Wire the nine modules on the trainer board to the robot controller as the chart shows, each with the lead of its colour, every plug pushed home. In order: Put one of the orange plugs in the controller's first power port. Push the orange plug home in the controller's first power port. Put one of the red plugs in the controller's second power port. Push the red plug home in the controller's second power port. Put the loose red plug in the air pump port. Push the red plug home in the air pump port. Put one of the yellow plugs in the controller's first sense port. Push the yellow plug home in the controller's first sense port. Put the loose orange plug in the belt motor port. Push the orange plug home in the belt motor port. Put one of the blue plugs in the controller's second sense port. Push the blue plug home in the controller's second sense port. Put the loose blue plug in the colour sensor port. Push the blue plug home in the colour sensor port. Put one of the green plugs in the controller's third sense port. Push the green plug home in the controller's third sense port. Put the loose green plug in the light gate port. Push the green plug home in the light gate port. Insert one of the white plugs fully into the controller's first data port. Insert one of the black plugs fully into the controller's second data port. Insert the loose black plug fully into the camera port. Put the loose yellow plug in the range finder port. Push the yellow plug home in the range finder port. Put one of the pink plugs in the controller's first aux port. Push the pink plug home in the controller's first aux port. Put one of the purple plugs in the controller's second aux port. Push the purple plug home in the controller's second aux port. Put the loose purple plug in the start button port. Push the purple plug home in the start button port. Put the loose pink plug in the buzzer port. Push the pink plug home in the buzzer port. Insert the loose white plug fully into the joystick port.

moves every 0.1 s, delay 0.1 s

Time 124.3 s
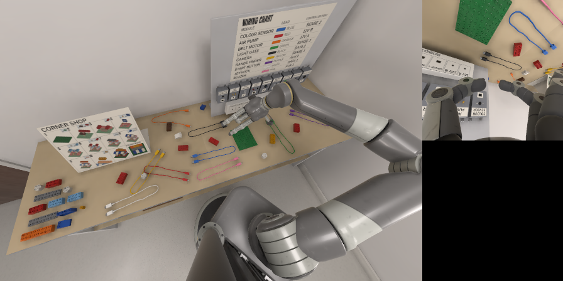C562 R539653368458586529432492427024t500475658i530623658m500522660r470625657e630584275 E538562

R499500500 B500500481
hold
R498500500
hold
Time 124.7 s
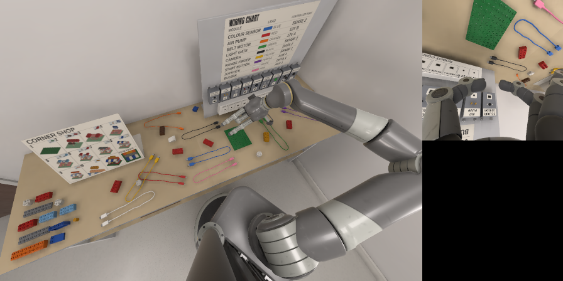C562 R539653368458586529432492427024t500475658i530623658m500522660r470625657e631584273 E538562

hold
hold
B500500503
B500500512
B500500526
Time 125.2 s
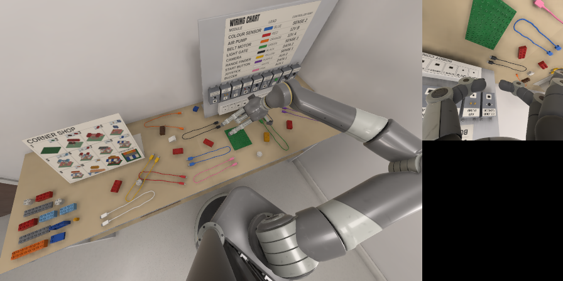C562 R538653368458586529432492427024t500475658i530623658m500522660r470625657e631584273 E538562

R498500500 B500500540
B500500552
B500500562
R499500500 B500500568
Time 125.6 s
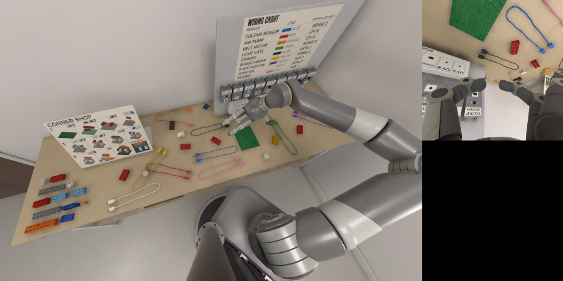C562 R538653368458586529432492427024t500475658i530623658m500522660r470625657e631584273 E538562

B500500571
B500500571
B500500569
B500500563
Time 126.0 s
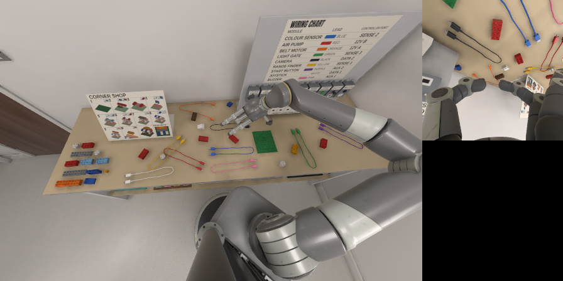C562 R538653368458586529432492427024t500475658i530623658m500522660r470625657e631584274 E538562

B500500554
B500500542
B500500529
R502500500 B500500515
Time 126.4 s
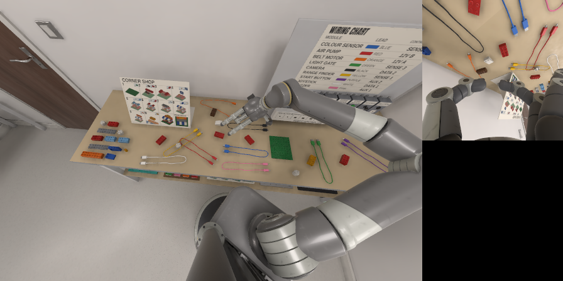C562 R538653368459586529432492427024t500475658i530623658m500522660r470625657e631583274 E538562

hold
hold
hold
hold
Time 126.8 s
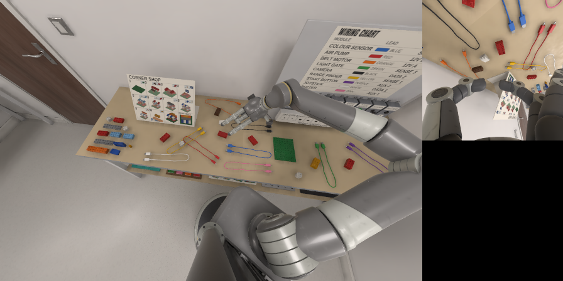C562 R538653368459586529432492427024t500475658i530623658m500522660r470625657e631584274 E538562

R500497502500504500500
R499493505499509499500
R498488508498516498500
R498484512498522498500
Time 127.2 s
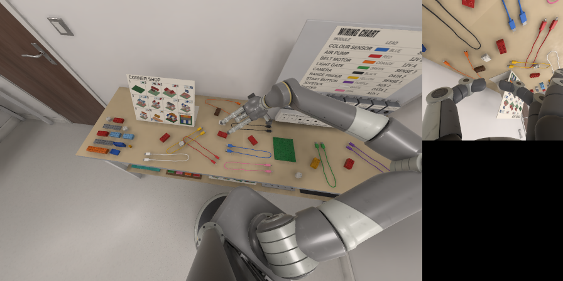C562 R538651369461587531427492432024t500475658i530623658m500522660r470625657e630581274 E538562

R497479515497528498500e476465509
R497476518496532498500e468462513
R496475519496533498500e463462515
R496475519496533498500e460465516
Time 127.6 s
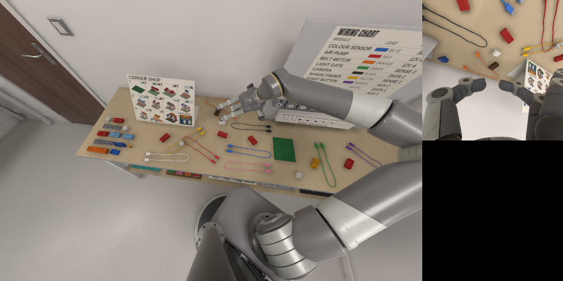C562 R537643376478589539406491467024t500475658i530623658m500522660r470625657e619566278 E538562

R497475519496534499500e458470517
R497477519496534500500e458476518
R496484518496533500500e460483520
R497493518497533500500e462491523
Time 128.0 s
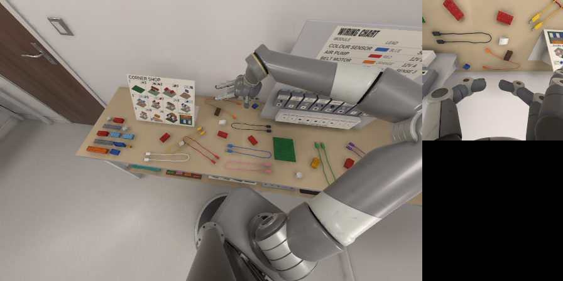C562 R536632385500592539402492519024t500475658i530623658m500522660r470625657e602553285 E538562

R497508519499533499500e464499527
R497522519501534499500e466507531
R497534519502534498500e467515534
R498541518502533497500e467523536
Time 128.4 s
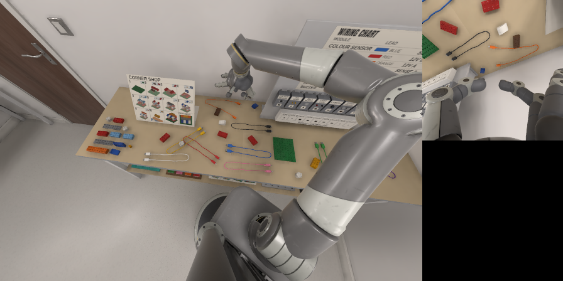C562 R535635393518593531425493566024t500475658i530623658m500522660r470625657e586552297 E538562

R497545518501533497500
R497545518501533497500
R497545518501533497500
R498545517501532497500
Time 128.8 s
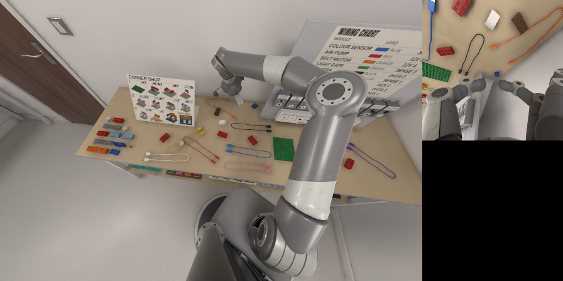C562 R535653401535592518468494595024t500475658i530623658m500522660r470625657e569564313 E538562

R500545515501528497500e468546527
R502544512500523498500e475547522
R505540508500516498500e484539514
R507534504500510499500
